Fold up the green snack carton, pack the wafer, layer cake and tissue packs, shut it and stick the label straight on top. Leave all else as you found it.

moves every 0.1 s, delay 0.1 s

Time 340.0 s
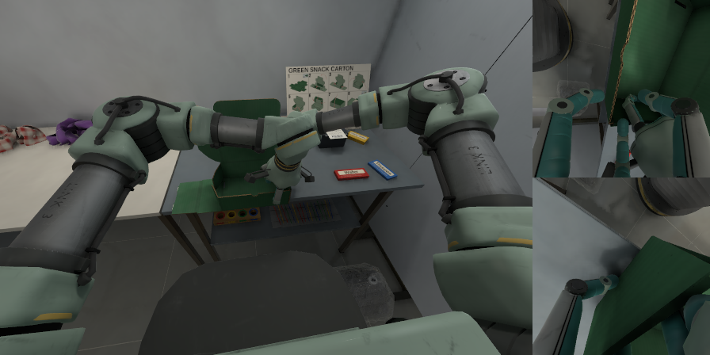C546 R515621362491600504402492480006t500487644i505508643m494508643e577533332 L509603344492595529424475560053t500536646i531482647m472487644e444540322 E492546

Lm493488504
Lm493487504
Lm493487504
hold
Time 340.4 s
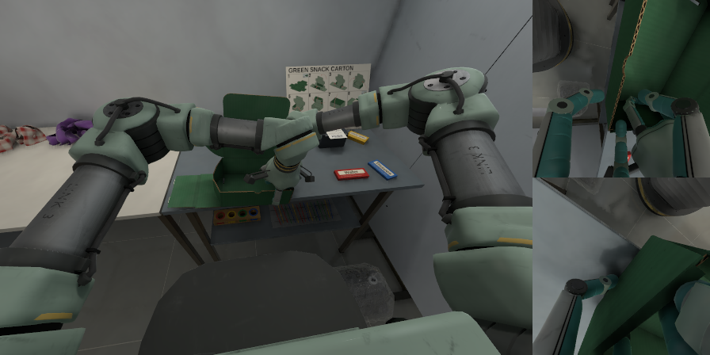C546 R515621362491600504402492480005t500486645i506507642m494507642e578533332 L508604343492595529424475560058t500536646i531482647m468479648e444541321 E492546

Rt500512494i491492494m509492494 L501497499
Rt500513493i490491493m510491493 L500491499m497495501
L501484500m498496500
L501478500t500501500i501500500m497498500
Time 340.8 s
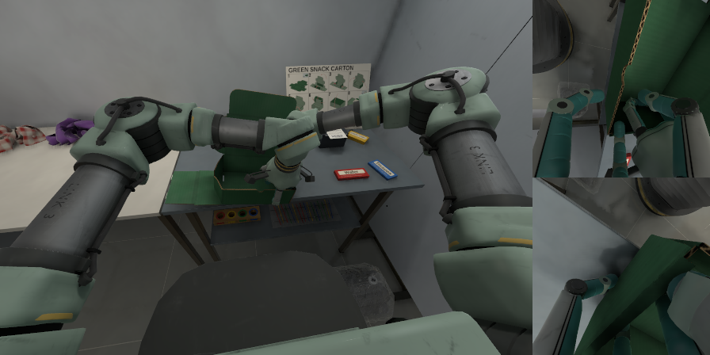C546 R515621362491600504402492480004t500487645i505507642m494506642e578533332 L508603343491596528424475560059t500536646i531482647m467476649e444539321 E492546

R500500498500502497500t500506497i495496497m505496497 L493474494t500509500i508496500m490494499
R499494497501505493500t500499501i500499500m500499500 L481471486t500517500i515492500m483493498e480483496
R499491497502507492500t500497501i502500500m499500500 L465471479499496497500m489497498e461487495
R498491497t500496500i503500499m498500499 L452471475497490492500m495501499e443496493
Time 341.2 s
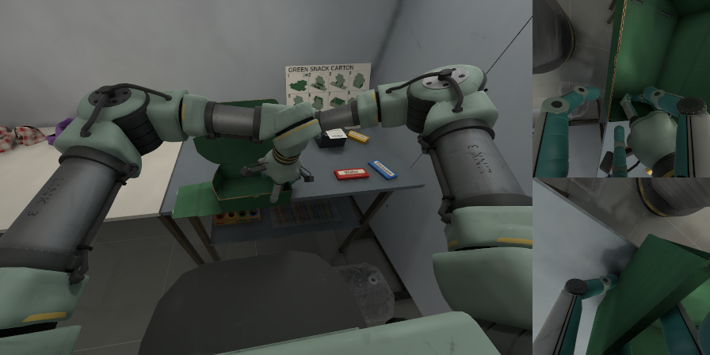C546 R515620361496600504401497484008t500485646i507508643m493508643e574531332 L504595340491596528424475560087t500550647i543476647m454471647e440534319 E492546

R496491496499503496500t500496499i503501499m497501499 L444476477493480485500m500503499
R493493495496501498500t500491500i510504501m490504501 L441483481489470477500i501499500m501502500
R489495494495500496500t500482501i519509503m480509503 L439491486486462471500
R485498495497500493500t500476502i526513504m474513504 L438494489485457468500
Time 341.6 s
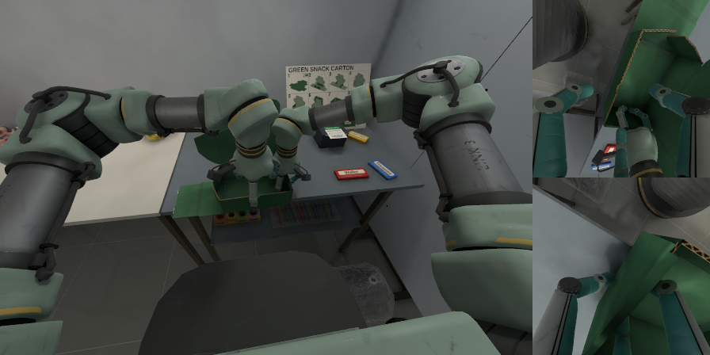C546 R514619361500600502401500486028t500474646i516512644m483512644e571529332 L488589334505598519408497539090t500553646i546474647m454473647e416540316 E492546

R485505495499500492500t500474501i528514503m472514503 L438496490485456467500
R488513497500500494500 L438496489485456467500
R494516497 L439497489485456467500
Ri505503500m495503500 L440498490485456467500
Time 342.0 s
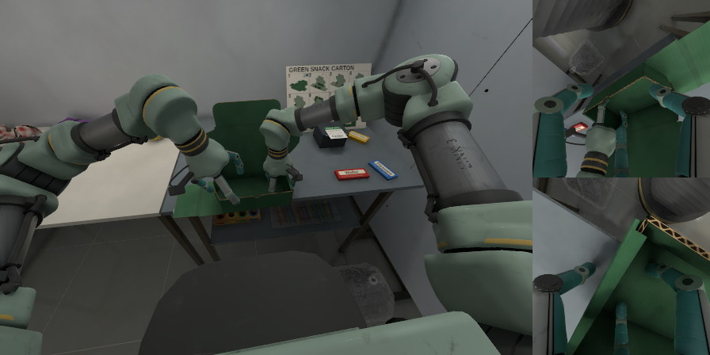C546 R510620360507600501401507486079t500449647i541521646m460522646e565529334 L470588331533594512406534491090t500553646i546474647m454473647e390558302 E492546

Ri505505501m494505501 L442503497482459465500
R501511499i507507501m493507501 L445509507478464463500
Ri508508502m492507501 L449518519474472460500
Ri509509502m491508501 L453525529472478457500
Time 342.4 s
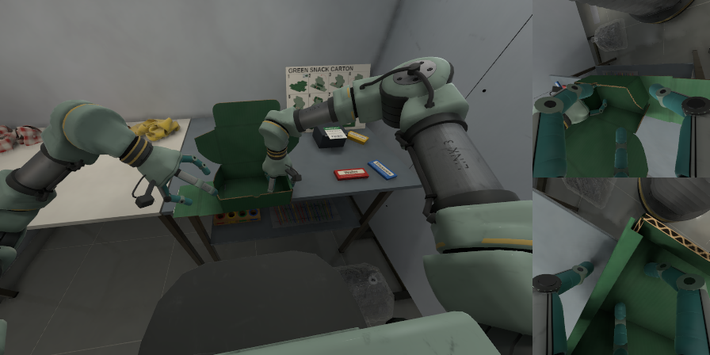C546 R510620361506600502401506486079t500448647i540521645m460521646e564530335 L453589332562578513438558448090t500553646i546474647m454473647e373576281 E492546

Ri510510502m490509501 L456531535471482455500
Ri511511502m489510501 L458534538471484454500
Ri512512502m488511501 L463532536474486458500
Rm488511501 L469528531478488464500
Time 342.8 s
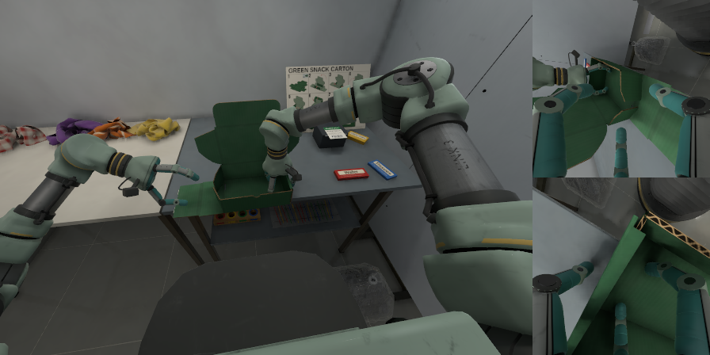C546 R510620361505600501401506486081t500448647i541522645m459523646e565530335 L441598343590543507478557421090t500553646i546474647m454473647e374591272 E492546

Ri513513502m487511501 L479519522485491474500
Ri513514501m487510501 L488511512491494485500
Ri514515501
Ri514515501m487509501
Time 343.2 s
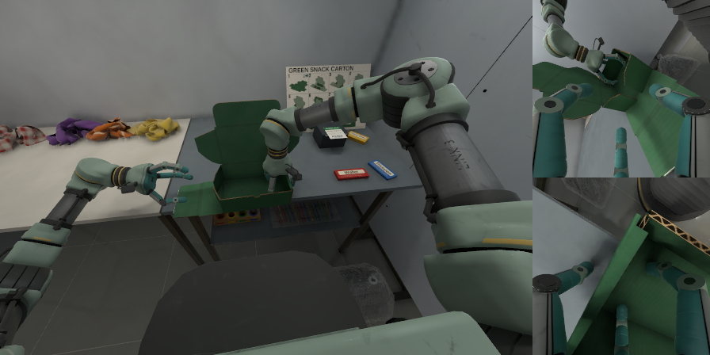C546 R510620361505600501401505486085t500448647i542523646m456527646e565530334 L436602348597523510497549413090t500553646i546474647m454473647e378597272 E492546

Ri515515501
Ri515515500m488508500 L501499500500500500500
Ri515515500m489506500
Ri515515500
hold
Ri515514500m492504500 L501499500
Rm493503500
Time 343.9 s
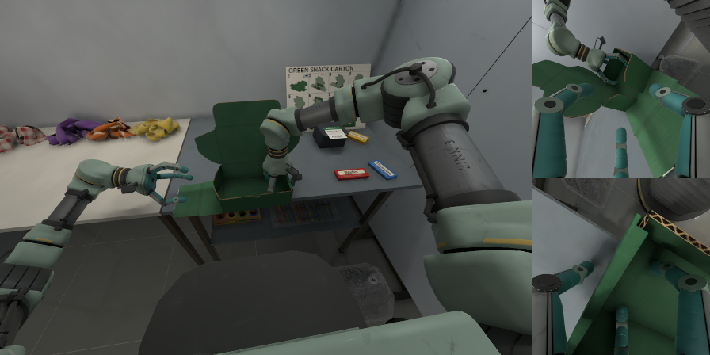C546 R510620361505600501401505486091t500448647i545527647m452529647e565530334 L436602348597523510498549413090t500553646i546474647m454473647e378597272 E492546

Ri514513499
Rm495502500 L501499500
Rm495501500
Ri511510499m496501500
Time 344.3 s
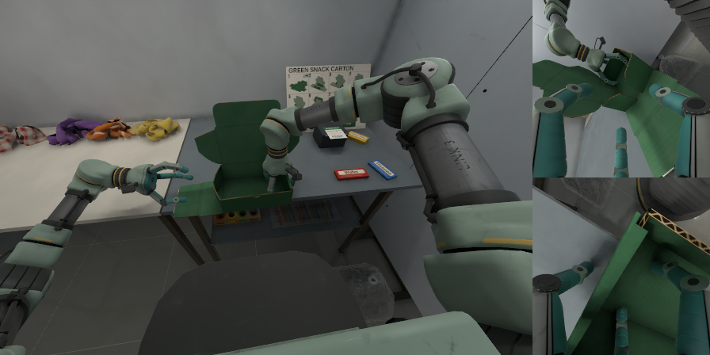C546 R510620361505600501401505486094t500448647i548529646m452529646e565530334 L436602348597523510498549413090t500553646i546474647m454473647e378597272 E492546

Ri510509500m496500501
Rm497500501 L504501500
Ri509508500m498499501 L518507502500498500500
Ri508508500 L534514505500497500500
Ri507507500m499499500 L549519507500495500500
L557519508500495500500e527530505
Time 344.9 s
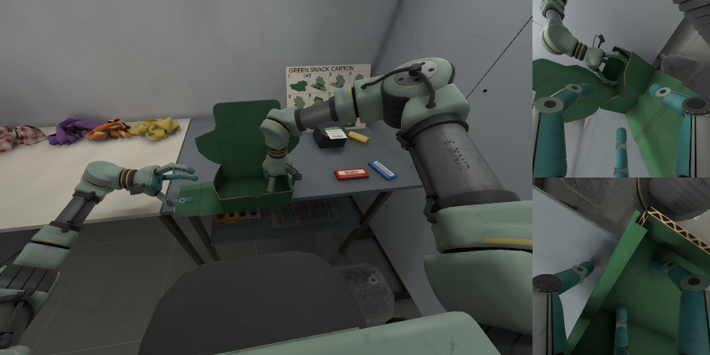C546 R510620361505600501401505486093t500448647i548529646m452528647e565530334 L443606349597523512500549413090t500553646i546474647m454473647e381601273 E492546

Ri506506501m500498501 L562514509
Rm501498501 L563508509
Ri505506501 L560502509
Ri505506501m502498501 L553500508t500505500i505497500m496498500
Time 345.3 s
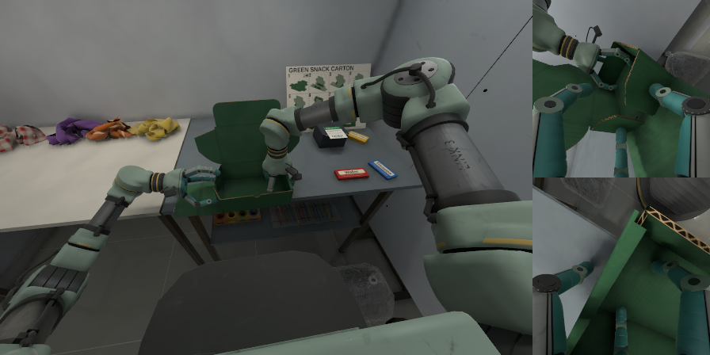C546 R510620361505600501401505486093t500448647i548528646m452527646e565530334 L462609353596523516502549413090t500553646i546474647m454473647e390608276 E492546

Ri504505501m503498501 L543497506t500510500i507496500m492495500
Rm503497501 L531496504t500511500m491494500
Ri503505501m504497501 L518496502t500509500m492495499
Ri502505501m505497501 Lm495496499
